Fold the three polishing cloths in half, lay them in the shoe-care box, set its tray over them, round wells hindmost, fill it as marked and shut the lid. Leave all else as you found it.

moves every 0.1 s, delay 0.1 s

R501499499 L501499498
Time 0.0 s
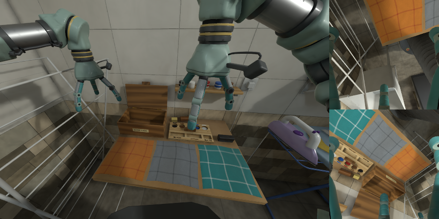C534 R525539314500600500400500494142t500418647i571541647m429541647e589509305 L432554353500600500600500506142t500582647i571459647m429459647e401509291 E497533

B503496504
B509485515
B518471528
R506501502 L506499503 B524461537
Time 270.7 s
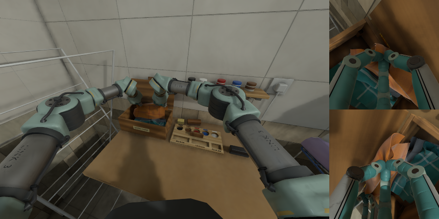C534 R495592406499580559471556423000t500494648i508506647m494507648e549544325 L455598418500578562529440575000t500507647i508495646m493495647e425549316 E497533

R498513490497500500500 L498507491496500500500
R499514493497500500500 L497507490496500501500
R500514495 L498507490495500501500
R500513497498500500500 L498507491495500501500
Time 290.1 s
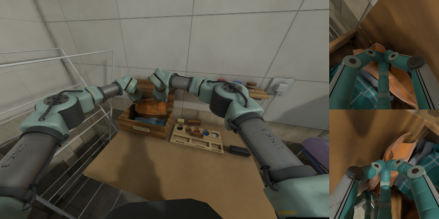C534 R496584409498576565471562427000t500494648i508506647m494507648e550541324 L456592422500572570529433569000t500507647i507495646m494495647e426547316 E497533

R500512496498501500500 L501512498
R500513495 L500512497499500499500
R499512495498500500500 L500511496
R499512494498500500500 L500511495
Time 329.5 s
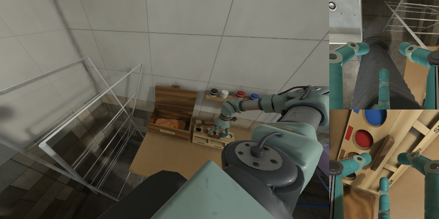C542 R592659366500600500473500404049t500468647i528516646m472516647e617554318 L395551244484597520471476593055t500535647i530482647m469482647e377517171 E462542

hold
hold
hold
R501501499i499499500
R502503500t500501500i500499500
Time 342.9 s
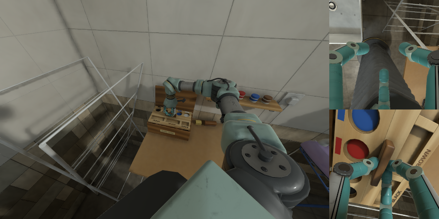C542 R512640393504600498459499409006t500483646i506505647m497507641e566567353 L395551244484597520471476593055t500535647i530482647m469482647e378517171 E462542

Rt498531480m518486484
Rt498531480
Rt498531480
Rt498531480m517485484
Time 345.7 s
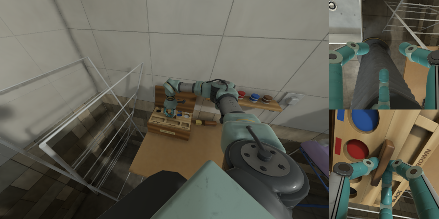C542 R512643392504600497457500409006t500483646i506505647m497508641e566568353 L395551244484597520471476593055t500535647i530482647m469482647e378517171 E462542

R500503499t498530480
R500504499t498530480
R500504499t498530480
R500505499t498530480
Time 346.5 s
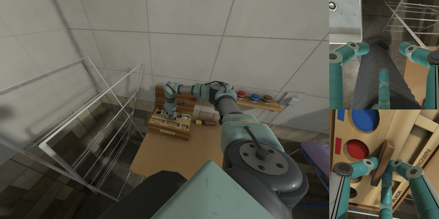C542 R512647392504600497457500410006t500483646i506505647m497507641e565570353 L395551244484597520471476593055t500535647i530482647m469482647e378517171 E462542

R500505498t498530480i481479483
R500504498t498530480
R500504499t498530480
R500504499t498530480
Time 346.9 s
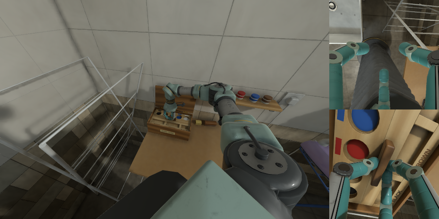C542 R512650392504600498457500410006t500483646i506505647m497508641e564571353 L395551244484597520471476593055t500535647i530482647m469482647e378517171 E462542

R500504499t498530481
R501504499t498530481
R501503499t498530480i481480483
R501502498t498530480
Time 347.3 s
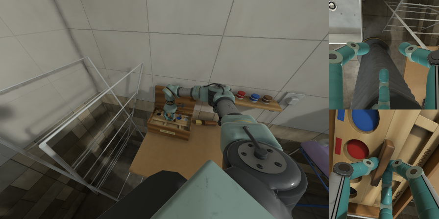C542 R513652392504600497457500410006t500483646i506505647m497508641e564573353 L395551244484597520471476593055t500535647i530482647m469482647e378517171 E462542

R500501498t498530480m518483481
R500501498t498530480
R500501499t498530480
Rt498530480
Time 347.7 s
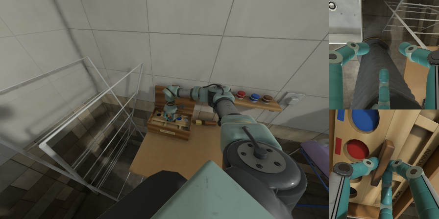C542 R512654392504600498457500410006t500483646i506505647m497507641e563573353 L395551244484597520471476593055t500535647i530482647m469482647e378517171 E462542

R500500499t498530480
R500500499t498530480
Rt498530481
R501500499t498530481i481481484
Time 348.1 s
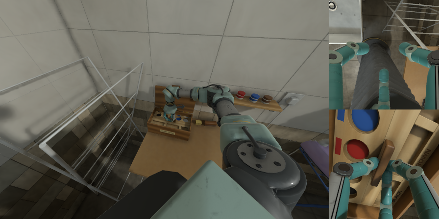C542 R512654392504600497457500409006t500483646i506505647m497507641e563574353 L395551244484597520471476593055t500535647i530482647m469482647e378517171 E462542

R501500498t498530481
R501500498t498530481
R500500499t498530481
Rt498530481
Rt498530481
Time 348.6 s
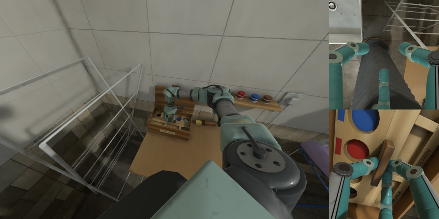C542 R512655392504600498457500410006t500483646i506505647m497507641e563574352 L395551244484597520471476593055t500535647i530482647m469482647e378517171 E462542

R500498499t498530481
Rt498530481
Rt498530481m519482480
Rt498530481i481482484
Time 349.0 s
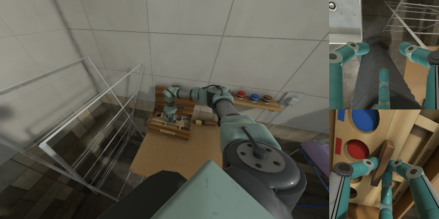C542 R512655392504600497457500410006t500483646i506505647m497507641e563574353 L395551244484597520471476593055t500535647i530482647m469482647e377517171 E462542

Rt498530481
Rt498530481
Rt499519490i488489492m512489489
Rt500503499i498498499m502498499
Rt500499500i501500500m499500500
Rt500498500i502501500m498501500
Rt500497499i502501499m497501500
R501499499t500495499i506503499m493502501
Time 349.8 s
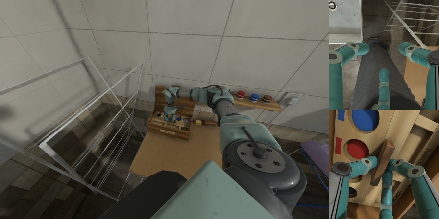C542 R512655392504600498457500410012t500479647i509507647m495509642e563574353 L395551244484597520471476593055t500535647i530482647m469482647e378517171 E462542

Rt500491499i515507499m484505503
Rt500494500m481506504
Rt500499500i509504500m487503503
Rm496500502
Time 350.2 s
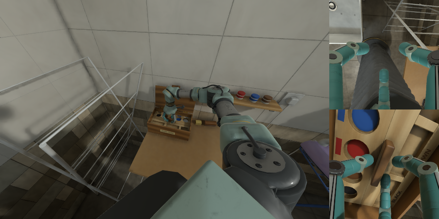C542 R512655392504600498457500410037t500472646i522513646m478514645e563574353 L395551244484597520471476593055t500535647i530482647m469482647e378517171 E462542

Ri501500500
hold
hold
R500492499t500498500i502501500m498501500
R500484499t500495500i504502500m495502500
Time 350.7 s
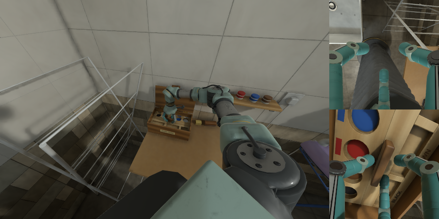C542 R512655392504600497457500410037t500473646i523514647m478513646e563574353 L395551244484597520471476593055t500535647i530482647m469482647e378517171 E462542

R500472499t500494500i505503500m494503500
R501464499500501500500i504502500
R504455499501506501500t500497500i503502500m497502500
R508451498502511501500i503501500m498501500
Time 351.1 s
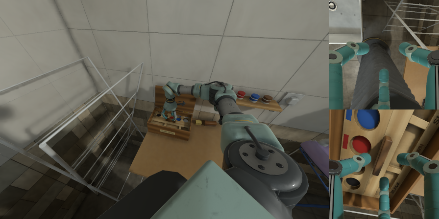C542 R512646392504600498457500410048t500468646i527516647m472516646e565570353 L395551244484597520471476593055t500535647i530482647m469482647e378517171 E462542

R516449497503516501500
R523449496503518501500t500499500m499501500
R530450496504518501500
R535451496504518501500t500499500i501501500m499501500
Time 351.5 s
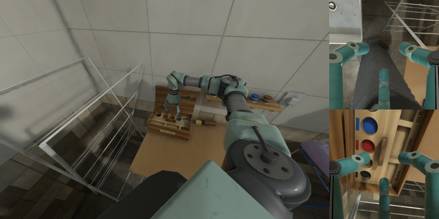C542 R519626392503600501439503421052t500466646i530517647m471517646e576561351 L395551244484597520471476593055t500535647i530482647m469482647e378517171 E462542

R538453496504518501500
R540455496503518501500t500499500m499500500
R540457497503518501500
R540459497503517501500
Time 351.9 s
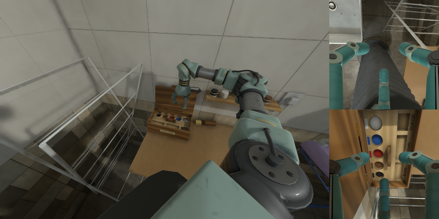C542 R533611391502600505423505436054t500465646i530518647m470518646e588555345 L395551244484597520471476593055t500535647i530482647m469482647e377517171 E462542

R540459498502515501500
R542459499501513501500
R545459500501512500500
R547461500501512500500
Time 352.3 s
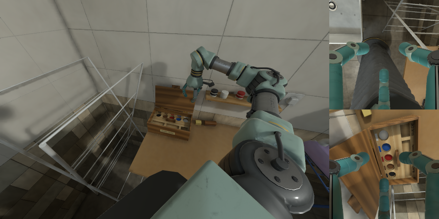C542 R545599391501600507414505449054t500465646i531518647m470518646e595552340 L395551244484597520471476593055t500535647i530482647m469482647e377517171 E462542

R548464501502512500500
R549468503502512500500
R549475506502512500500
R547483508501512500500
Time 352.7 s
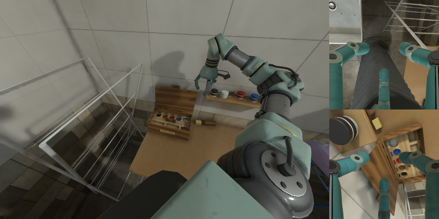C542 R564586393502600509407505464054t500465646i531518647m470518646e603550334 L395551244484597520471476593055t500535647i530482647m469482647e377517171 E462542

R543493511501510500500
R537500514500508500500
R529504514500506500500
R521505512500504500500
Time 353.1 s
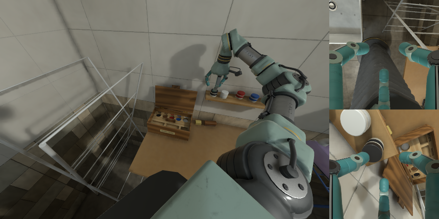C542 R578585398502600509404505474054t500465646i531518647m470517646e604550332 L395551244484597520471476593055t500535647i530482647m469482647e377517171 E462542

R512503507
hold
hold
R500498498
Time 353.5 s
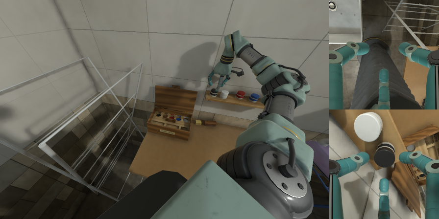C542 R581586400503600509403505476054t500465646i531518647m470517646e604550332 L395551244484597520471476593055t500535647i530482647m469482647e377517171 E462542

hold
hold
R500500499
R500502499501500500500
R500505499
